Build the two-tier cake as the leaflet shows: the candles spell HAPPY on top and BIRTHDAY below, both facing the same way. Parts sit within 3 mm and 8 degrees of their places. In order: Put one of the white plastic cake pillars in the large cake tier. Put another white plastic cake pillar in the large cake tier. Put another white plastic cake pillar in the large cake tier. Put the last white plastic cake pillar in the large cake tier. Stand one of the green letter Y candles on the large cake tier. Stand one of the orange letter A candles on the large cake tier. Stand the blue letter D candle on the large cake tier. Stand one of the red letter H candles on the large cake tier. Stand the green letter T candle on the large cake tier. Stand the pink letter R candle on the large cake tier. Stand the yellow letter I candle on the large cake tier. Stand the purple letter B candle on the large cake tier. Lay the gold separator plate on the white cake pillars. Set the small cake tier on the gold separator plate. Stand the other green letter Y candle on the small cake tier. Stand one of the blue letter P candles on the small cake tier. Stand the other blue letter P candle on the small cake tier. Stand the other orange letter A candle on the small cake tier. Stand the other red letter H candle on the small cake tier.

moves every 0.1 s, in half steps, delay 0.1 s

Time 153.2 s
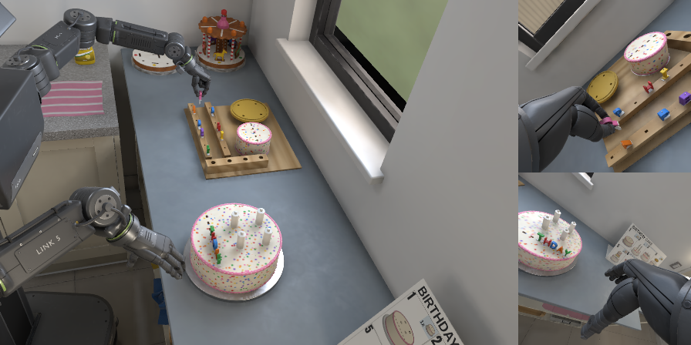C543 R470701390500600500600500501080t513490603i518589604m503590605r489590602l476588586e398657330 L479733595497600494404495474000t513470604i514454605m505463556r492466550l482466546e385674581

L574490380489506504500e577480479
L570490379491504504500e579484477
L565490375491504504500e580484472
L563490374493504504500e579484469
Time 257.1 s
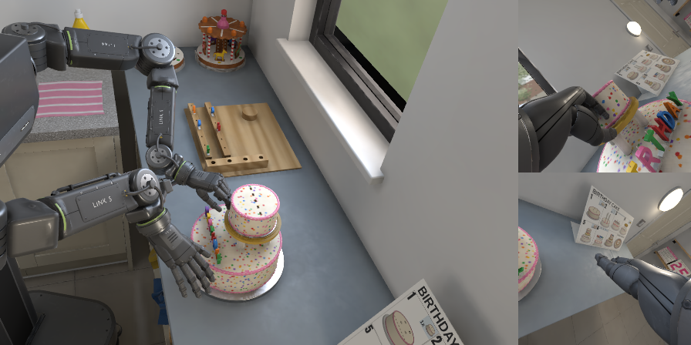C543 R482702389500600500584500446026t558574572i527609592m505616597r483609593l462593580e418631345 L503720451560577477428564527010t513477605i513446605m505463563r492466556l482467550e447662531

hold
hold
L488498501i499497501
L477498499e502498498
L467498497e502498498
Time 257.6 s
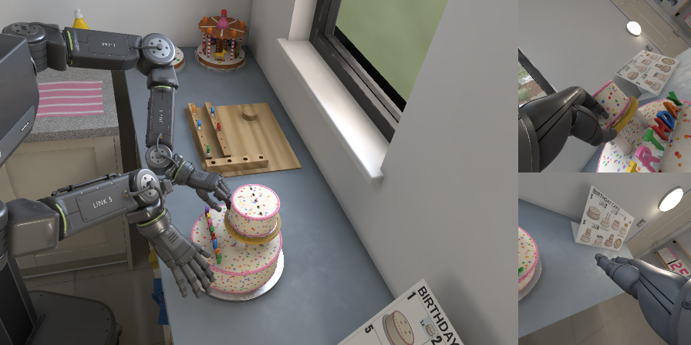C543 R483702389500600500584500446026t558574572i527609592m505616597r483609593l462593580e418631345 L501720451560577477428564527011t513477605i512443606m505463563r492466556l482467550e447662531

L467496497i500500499
L473480500500498500500i500501499
L484464510500498502500
L488458539500492508500i500501500
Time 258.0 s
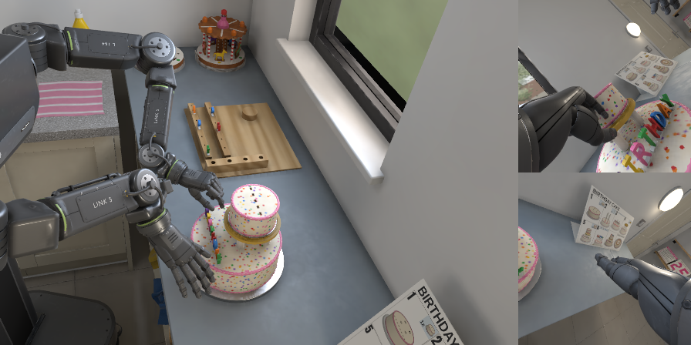C543 R482702389500600500584500446026t558574572i527609592m505616597r483609593l462593580e418631345 L497718451560577478428564527011t513477605i512444605m505463563r492466556l482467550e447660532

L490464576501486516500e474458559
L489486609501480524500e461462574
L486510626500476529500e452470580
L484526634500474531500
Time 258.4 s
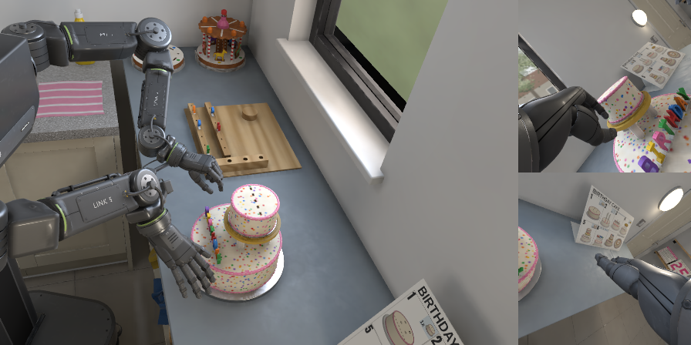C543 R482702389500600500584500446026t558574572i527609592m505616597r483609593l462593580e418631345 L496715466553583484419555520011t513477605i513445605m505463563r492466556l482467550e441655544

L485534638500472531500e434498582
L485536638502472530500
L485536638502474530500
L485536638502474530500
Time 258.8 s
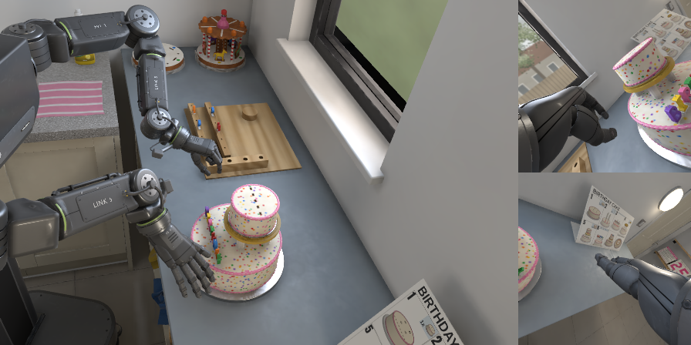C543 R483702389500600500584500446026t558574572i527609592m505616597r483609593l462593580e418631345 L493721490539591491409540507011t513477605i513445605m505463563r492466556l482467550e430654557

L485536638500474531500
L485536638500474531500
L485536638500472531500
L485536638502472530500
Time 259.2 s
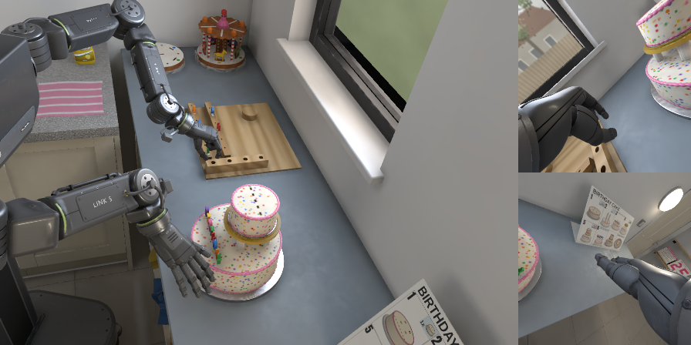C543 R482702389500600500584500446026t558574572i527609592m505616597r483609593l462593580e418631345 L491728513524597496403524493011t513477605i513445605m505463563r492466556l482467550e418653566

L485536638502472530500
L486536636502474530500
L487536630502476528500
L490536605501480522500
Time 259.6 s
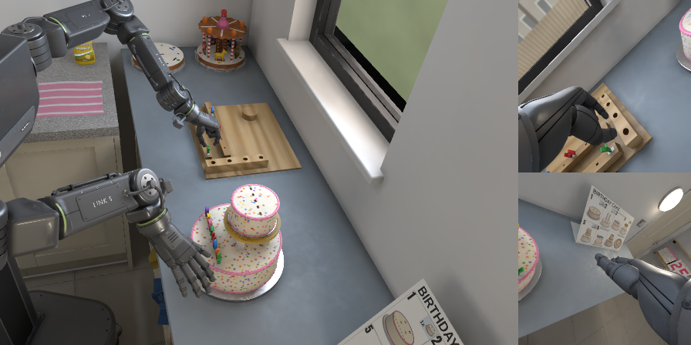C543 R482702389500600500584500446026t558574572i527609592m505616597r483609593l462593580e418631345 L488734535507600499403507478011t513477605i513445605m505463563r492466556l482467550e410653570

L491536573501486516500
L494528540
L496518517
L497508505
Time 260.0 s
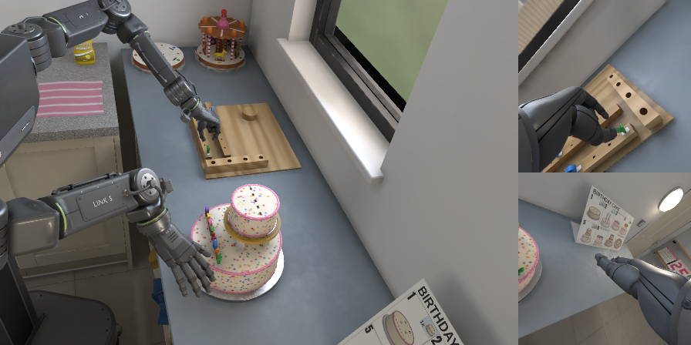C543 R483702389500600500584500446026t558574572i527609592m505616597r483609593l462593580e418631345 L487739545500600500404500472011t513477605i513445605m505463563r492466556l482467550e410653570

hold
hold
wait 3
L497498497
L497498495
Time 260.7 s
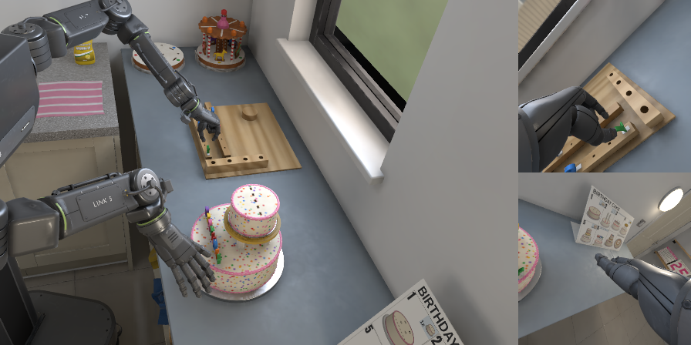C543 R483702389500600500584500446026t558574572i527609592m505616597r483609593l462593580e418631345 L487740545500600500404500472011t513477605i513445605m505463563r492466556l482467550e410654570

hold
hold
L498498498
hold
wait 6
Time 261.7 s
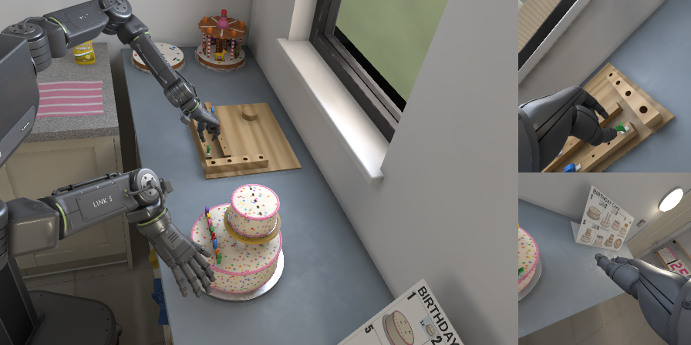C543 R483702389500600500584500446026t558574572i527609592m505616597r483609593l462593580e418631345 L487740545500600500404500472011t513477605i513445605m505463563r492466556l482467550e410654570

L500516498500498500500t500498500i500501500
L500534498500496500500t501494499i501505499m500501498r500500498l501500498
L500550498500496500500t500498500i500502500m500501500r499500500l501500500
L500556498t500497499i500503499m500500499
L498544498t500496499i500504499m500500498r500500498l500499499
